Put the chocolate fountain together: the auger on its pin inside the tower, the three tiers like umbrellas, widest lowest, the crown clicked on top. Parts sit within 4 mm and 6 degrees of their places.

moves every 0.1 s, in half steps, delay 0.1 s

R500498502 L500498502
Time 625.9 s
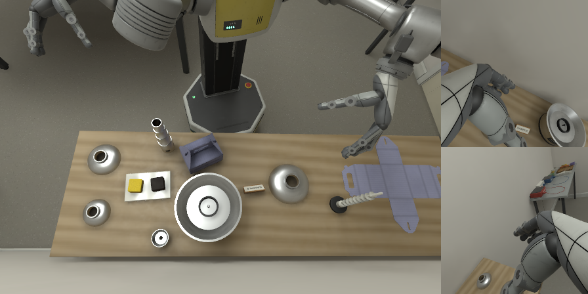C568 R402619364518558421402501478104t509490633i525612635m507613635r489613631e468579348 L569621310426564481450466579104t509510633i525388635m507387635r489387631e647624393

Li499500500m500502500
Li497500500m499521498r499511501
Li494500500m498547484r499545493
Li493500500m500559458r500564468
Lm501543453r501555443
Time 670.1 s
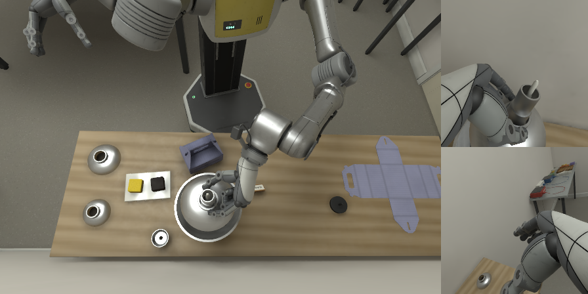C568 R402619364518559421402501478104t509490633i525612635m507613635r489613631e468579348 L497651274423561481472495596031t513483634i517420635m507452568r489453560e589642367

Lt503473494
Lt503473494
L502498504t503473494
L502504504500502500500t503473494
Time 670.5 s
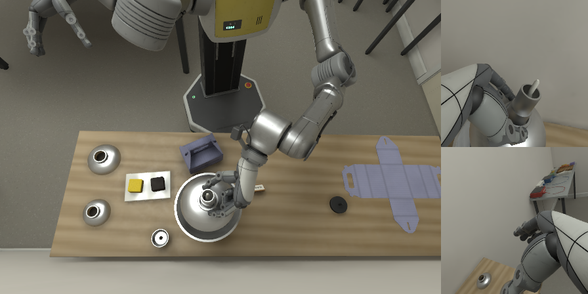C568 R402619364518559421402501478104t509490633i525612635m507613635r489613631e468579348 L497652274423561481472494596031t513483634i517420635m507452568r489453560e589642367

L502508504t503473494
L502508504t503473494
L502508504t503473494
L502508504t503473494
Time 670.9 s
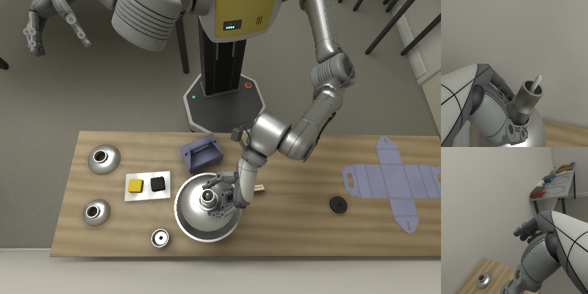C568 R402619364518559421402501478104t509490633i525612635m507613635r489613631e468579348 L497654274423561482473494596031t513483634i517420635m507452568r489453560e589644367

L502508504t503473494
L502508504t503473494e492512500
L502508502t503473494e494512502
L502508502t503473494e492510500
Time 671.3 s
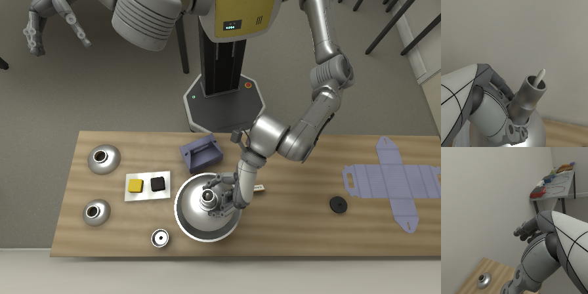C568 R402619364518559421402501478104t509490633i525612635m507613635r489613631e468579348 L497656274423561482473494596031t513483634i517420635m507452568r489453560e590645368

L502508502t503473494
L502508504t503473494
L502508504t503473494
L502508504t503473494
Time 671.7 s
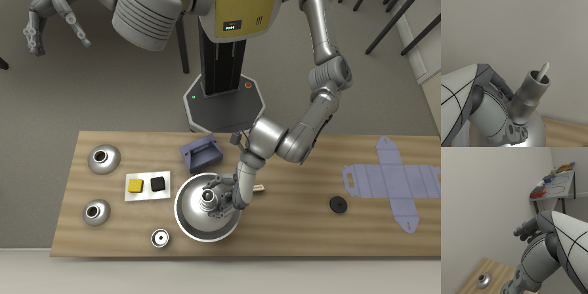C568 R402619364518559421402501478104t509490633i525612635m507613635r489613631e468579348 L497659274423561482473494596031t513483634i517420635m507452568r489453560e589647368

L502508504t503473494
L502508504t503473494
L502508502t503473494
L502508502t503473494
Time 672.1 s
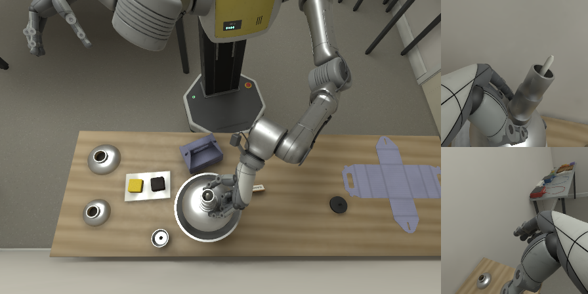C568 R402619364518559421402501478104t509490633i525612635m507613635r489613631e468579348 L497661274423561482473494596031t513483634i517420635m507452568r489453560e590649368

L502508504t503473494
L502510504t503474495
L502508504t503473494
L502508504t503473494
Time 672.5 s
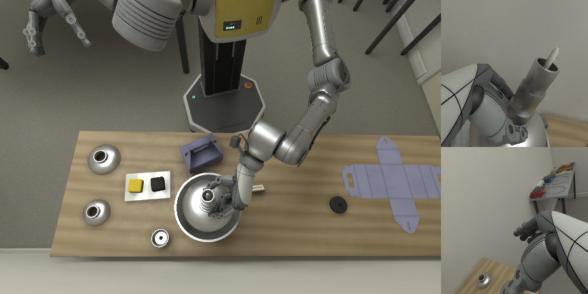C568 R402619364518559421402501478104t509490633i525612635m507613635r489613631e468579348 L497664274423561482473494596031t513483634i517420635m507452568r489453560e590650369

L502508504t503473494
L502508502t503473494
L500506502t503473494
Lt503474495
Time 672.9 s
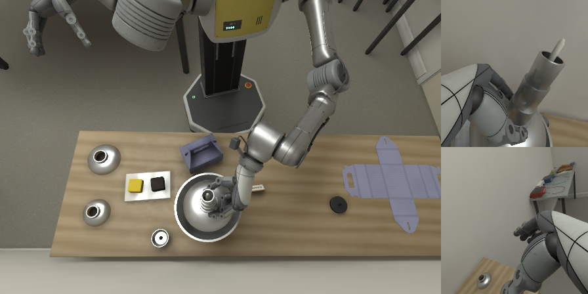C568 R402619364518559421402501478104t509490633i525612635m507613635r489613631e468579348 L497666274423561482473494596031t513483634i517420635m507452568r489453560e590651369

L502498504t503473494
Lt503473494
Lt503473494
Lt501484498i501516497
Lt500497500i500503500
Lt500501500i500499500
hold
Lt500500499i500499500
Lt500501500
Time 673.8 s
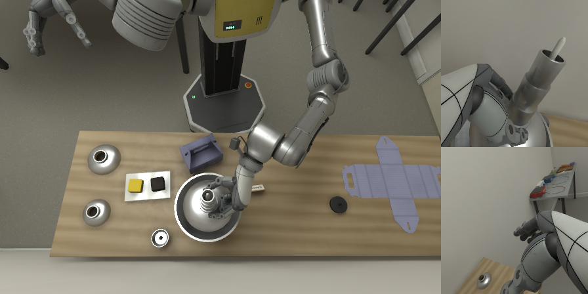C568 R402619364518559421402501478104t509490633i525612635m507613635r489613631e468579348 L497666274423561482473494596034t513485634i517418636m507452568r489453560e590652369

Lt499504500i500496500
Lt499507500i500491500m500501505r500502504
Lt499505500m500502508r500501505
Lt500501500m500501509r500501506
Lm500500507r500501506
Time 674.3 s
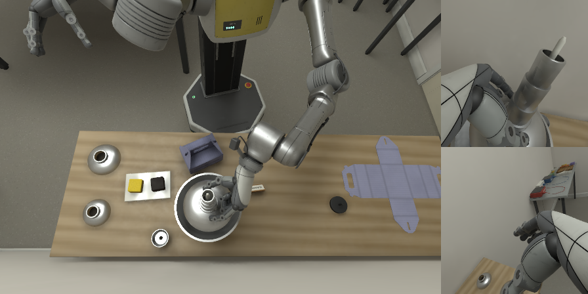C568 R402619364518559421402501478104t509490633i525612635m507613635r489613631e468579348 L497666274423561482473494596043t512491634i516409636m507453574r489454564e590652369

Lr500501505
Lm500500503r500502504
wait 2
Lr500500501
Ri498500500m499486499r500495501
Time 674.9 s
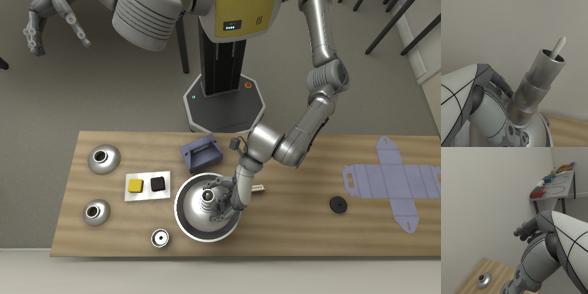C568 R402619364518559421402501478104t509490633i525612635m507613635r489613631e468579348 L497666274423561482473494596042t512490634i516409636m507453580r489457571e590652369

Ri495500500m498458489r499471498
Ri493500500m499440463r499437474
Ri494500499m501451449r501438447
Rm502476458r505464446
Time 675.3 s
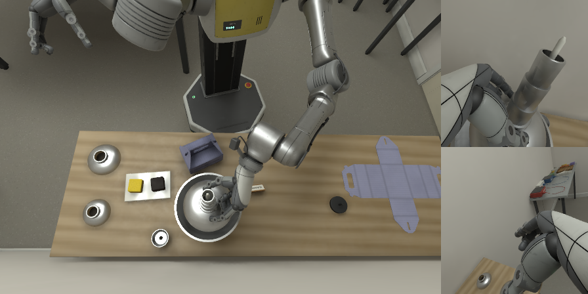C568 R402619364518559421402501478085t509490633i520612635m505571623r484580628e468579348 L497666274423561482473494596042t512490634i516409636m507453580r489456572e590652369

Rm501494479
Rm501499493r499499488
Rm500500498r500499495
R500502502t501505501i499500500 L506496504
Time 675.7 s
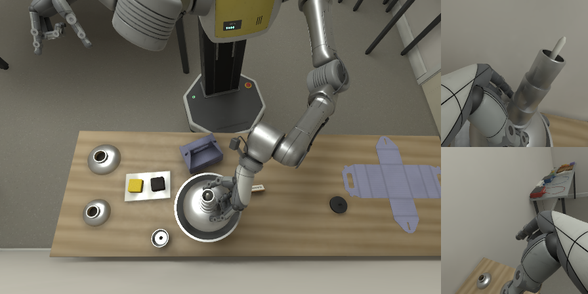C568 R402619364518559421402501478071t509490633i517608636m507547581r489544574e468579348 L497666274423561482473494596042t512490634i516409636m507453580r489456572e590652369

R498510496t501508501i499497500e508502500 L516494507
R494524490500498500500t502510501i500493500e510492504 L530492509
R489542479500494500500t502510500i500491500e506480510 L543490512
R481560469502492500500t502509499i500491499e493474518 L555484517t500504500i500496500
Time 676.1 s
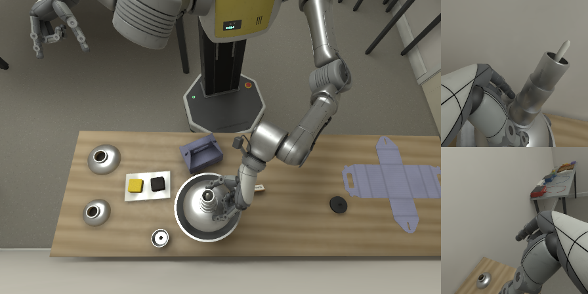C568 R401622363519558421403501477061t510498634i516604636m507547580r490543571e468578349 L500665274423561482473495596042t512490634i516409636m507453580r489456572e593652369

R472576461504488500500t502509500i500491500e471480515 L567476519t499507500i500493500
R468586458504484500500t500503500i500498500e450510494 L579466522t499510500i500490500
R470592457504482500500t501517500i501484500m500500498r500501498e443542477 L589458522t498511500i500489500
R474594457506482500500t500501500i500499500m500500499r499500500e447556473 L593454522t498511500i500489500
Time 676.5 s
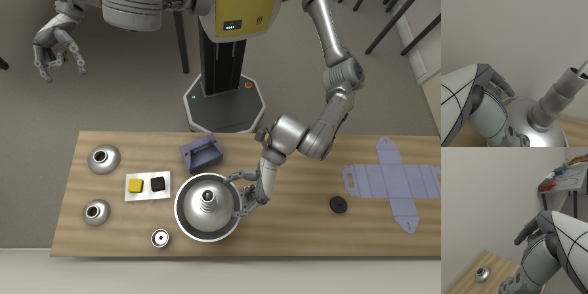C568 R396637354527559424405502468046t512508634i516593636m507547580r490543571e461574351 L514661278423561481472495596052t511496634i516402636m507453580r489456572e605653372

R480594459506482500500t500503500i500498500 L589452522t498511499i500490498
R484594463504482500500t499495500i499505500m500500501r500500501 L579458522
R484594463504484500500 L567464519
R484590463504486500500 L555470517e533496516
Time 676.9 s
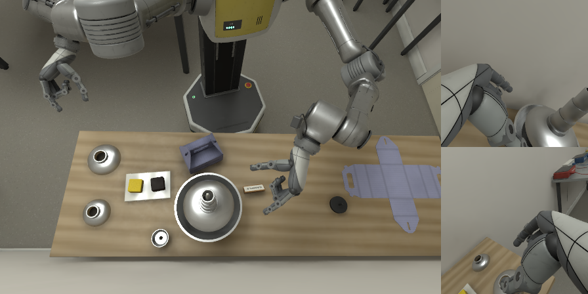C568 R392658345537562431411504455040t512512634i516590636m507547579r489543571e449586347 L532652282423561481472495596072t509509633i516389634m507453580r489456572e620650377

R486582467504488500500 L543474514e521500511
R489572471502490500500 L536480510
R491560476502494500500 L524486507
R495550480502498502500 L514492507
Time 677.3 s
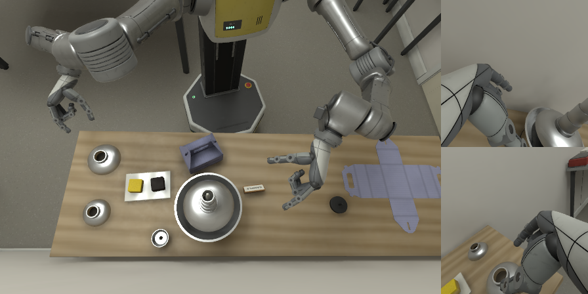C568 R390676337545563436416505446041t512511634i516590636m507547580r489544571e442599343 L542647284423561482473495596073t509510633i516388634m507453580r489456572e626649380

R497538484
R501528488
R502516494500500500500
R502508498
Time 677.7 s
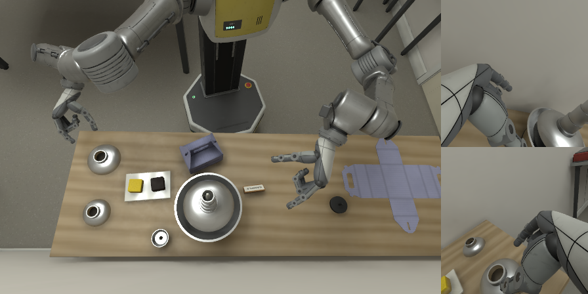C568 R389685333545563437416505445041t512511634i516590636m507547580r489544571e441606342 L544646285423561482473494596073t509510633i516388634m507453580r489456572e627649381

hold
hold
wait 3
R502496504
hold
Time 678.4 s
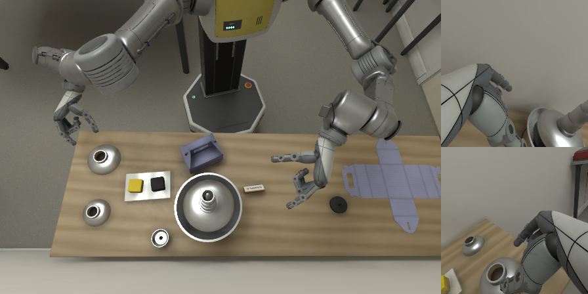C568 R389687332545563437416505445041t512511634i516590636m507547580r489544571e441606341 L544646285423561482473494596073t509510633i516388634m507453580r489456572e627649381

R502496504
R502496502
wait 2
R504502498
R508510492e506500498
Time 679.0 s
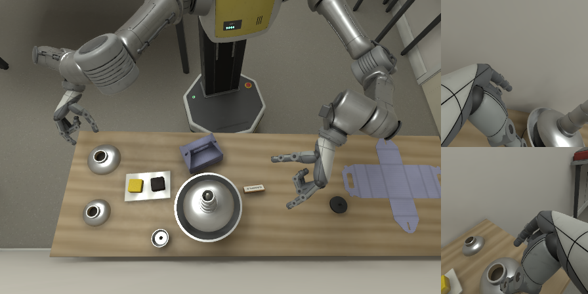C568 R389686333545563437416505445041t512511634i516590636m507547580r489544571e441606342 L543646285423561482473494596073t509510633i516388634m507453580r489456572e627649381

R515522481
R523534471
R528542465
R528542465 L502498502
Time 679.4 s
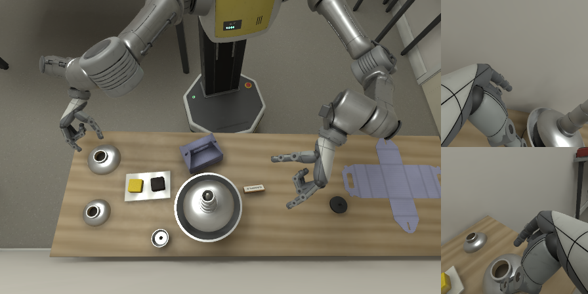C568 R393692327545563437417505445041t512511634i516590636m507547580r489544571e443608341 L543646285423561482473494596073t509510633i516388634m507453580r489456572e627649381

R523534471
R519528477
R513520487
R510512492
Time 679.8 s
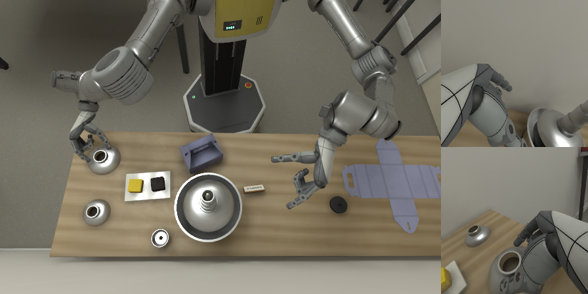C568 R397700321545563437417505445041t512511634i516590636m507547580r489544571e447613338 L544646285423561482473494596073t509510633i516388634m507453580r489456572e627649381

R506502496
hold
hold
R502498502
Rt500503500i500498500
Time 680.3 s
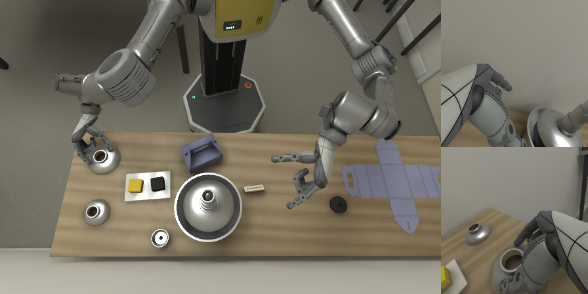C568 R398701320545563437416505445041t512511634i516590636m507547580r489544571e449614338 L544646285423561482473494596073t509510633i516388634m507453580r489456572e627649381

Rt501504500i500497500
hold
Rt500503500i500496500
Ri500495500
hold
Rt500502500i500494500
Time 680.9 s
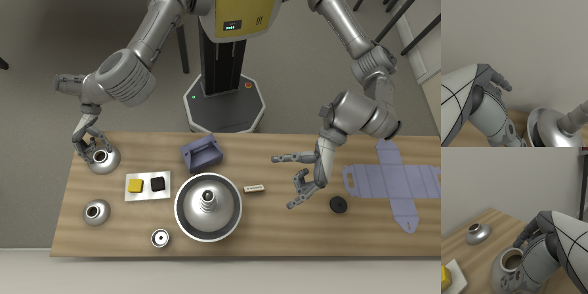C568 R398701320545563437416505445034t513516634i516584636m507547580r489544571e449614338 L544646285423561482473494596073t509510633i516388634m507453580r489456572e627649381

Ri500493500
Rt500503500i500493500
Rt501504500i500492499
Rt500499500i500497499
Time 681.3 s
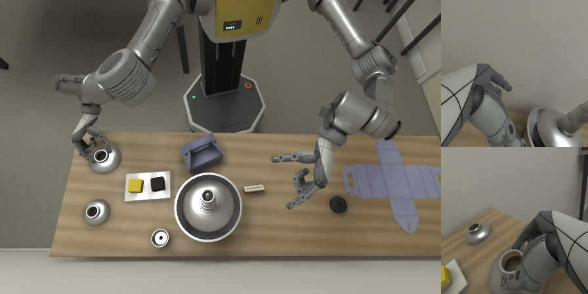C568 R398701320545563437416505445029t513517634i516578636m507547580r489544571e449614338 L543646285423561482473494596073t509510633i516388634m507453580r489456572e627649381

Rt500508499i501489498m500500499r500500499
Rt501518497i502482496m500500496r500500497
Rt502525495i503476493
Rt502525495m500500497r500500497
